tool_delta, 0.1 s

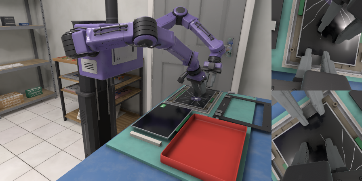R 351 362 983, 40 88 25, 53 0 -85, 38. L 409 341 1021, -24 91 -34, -83 -1 55, 23. Base. Camera 400, 0 35 94, 100 1 0

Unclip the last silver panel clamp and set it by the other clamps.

R499500503500500500501 L514436506499500500477 B500500500
